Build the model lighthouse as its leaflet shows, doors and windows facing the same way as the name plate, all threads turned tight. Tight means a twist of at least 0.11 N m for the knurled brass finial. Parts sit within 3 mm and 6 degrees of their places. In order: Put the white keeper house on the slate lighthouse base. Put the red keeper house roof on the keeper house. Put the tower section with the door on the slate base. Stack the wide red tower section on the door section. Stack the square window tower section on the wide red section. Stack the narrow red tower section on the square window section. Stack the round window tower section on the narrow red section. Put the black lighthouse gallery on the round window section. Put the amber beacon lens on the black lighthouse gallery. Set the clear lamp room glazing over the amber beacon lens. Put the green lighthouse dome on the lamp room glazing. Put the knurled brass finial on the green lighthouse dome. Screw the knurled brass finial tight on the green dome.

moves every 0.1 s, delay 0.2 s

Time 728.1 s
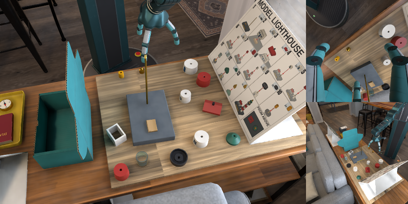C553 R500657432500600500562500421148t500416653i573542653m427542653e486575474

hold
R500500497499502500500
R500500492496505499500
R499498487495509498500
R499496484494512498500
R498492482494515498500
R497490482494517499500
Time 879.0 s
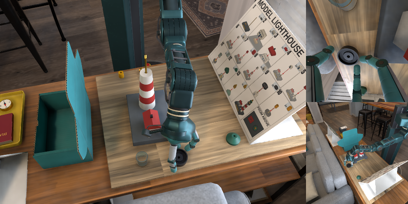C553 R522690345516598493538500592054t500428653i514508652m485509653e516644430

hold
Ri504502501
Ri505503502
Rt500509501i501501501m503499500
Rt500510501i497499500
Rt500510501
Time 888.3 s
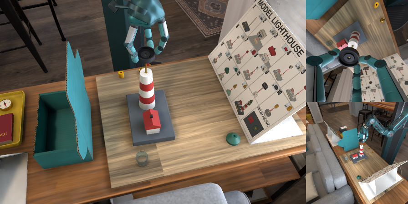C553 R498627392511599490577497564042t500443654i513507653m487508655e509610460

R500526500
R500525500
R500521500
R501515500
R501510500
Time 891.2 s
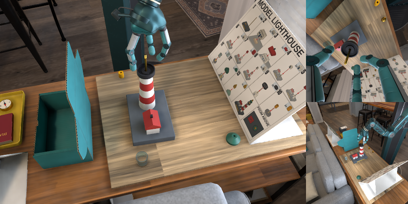C553 R499633393511599490577497564056t500428653i516509652m484509655e510613464

R482512524503510500500t500519500
R479516526503511501500t500513499
R476522529503512501500t500512500
R475526529504513502500t500512500
R474530527504514502500t500512500
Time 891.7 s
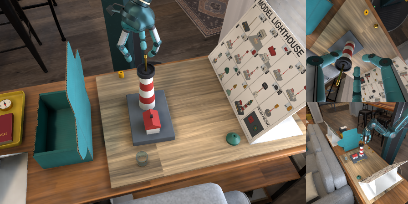C553 R492638402510599493585496553049t500449653i521512652m479512653e507617470

R474532526504514502500t500512500
R474534525503513503500t500512500
R476534524503512504500
R478534522503511503500t500505498i491495496m509495496
R481532519502510503500t500502500i501500500m499500500
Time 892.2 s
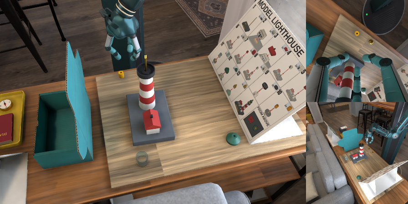C553 R476657418504600497596497528036t500470653i521512652m479512653e505623483

R485529515501508503500t500503499i497498499m503498499
R490527511501506502500t500509498i493496497m507496497
R495523506t500501501i503502501m497502501
R499519502t500500502
R501510500t500497502
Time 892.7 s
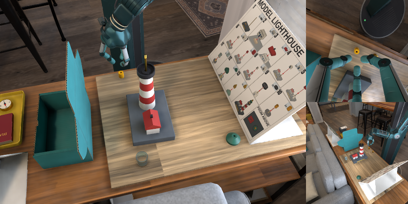C553 R468673426500600500599500513021t500478651i515509650m485509650e505625490

R501503499
hold
hold
R499508500
R499516500
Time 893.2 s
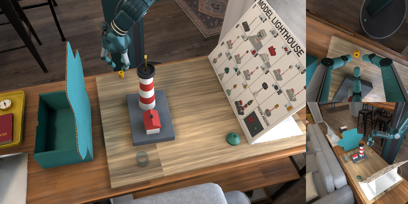C553 R468677426500600500599500513033t500475653i521512652m479512652e505626491

R499519500
R499518500
R500516500
R500512501
R500507500
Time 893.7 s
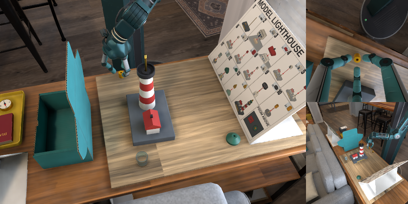C553 R468684426500600500599500513033t500475653i522512652m479512652e505626491

R500503500
hold
hold
Rt500506500i496498500m504497500
hold
Rt500506500i496498500m505497500
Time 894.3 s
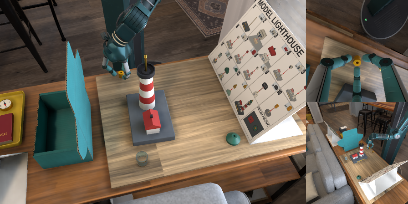C553 R468688426500600500599500513033t500475653i522512652m479512652e505626491

Rt500506500i496498500m505497500
Rt500506500i496498500m505497500
Rt500506500i496498500m505497500
Rt500501500i496498500m501500500
Rt500504498i496498498m505497497
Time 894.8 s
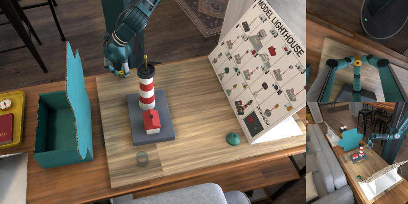C553 R468688426500600500599500513017t500485653i516509653m485509653e505626491

Rt500507496i492496496m509495495
Rt500509495i491495494m511494494
Rt500507497i493496496m508495496
Rt500506497
hold
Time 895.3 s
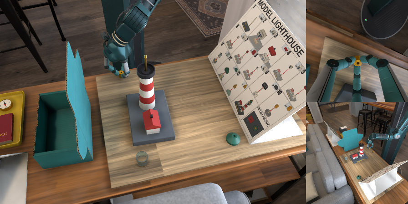C553 R468688426500600500599500513015t500486652i515509652m486508652e505626491

hold
R500489500
R500477500
R503468495500497500500
R506463489501494499500t500507497i492495496m509495495
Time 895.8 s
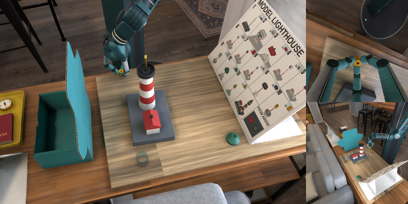C553 R468685426500600500599500513015t500486652i515509652m486508652e505626491

R508458483501492499500i491495496m510494495
R510456479501491499500t500509496i490494495m511494494
R512455478501489499500
R513455478501488499500
R514456478501488500500
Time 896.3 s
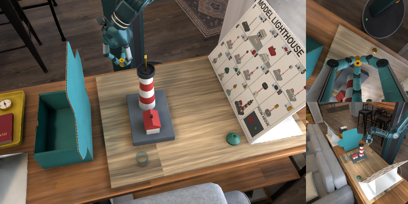C553 R472663418501600501597499526014t500486652i515509652m486508652e505624485

R515456478501488500500
R515457478500488499500
R516457478500487499500
R517458478500487500500
R519459476499486500500
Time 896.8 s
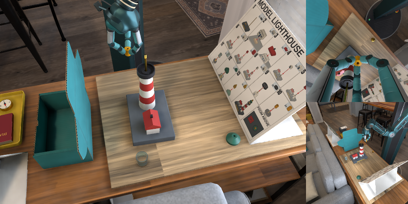C553 R479641408501600502589498545014t500486652i515509652m486508652e504617470

R519464475499487500500
R520469475499487500500
R519476476499488500500
R516484478499490500500
R511497485499494499500
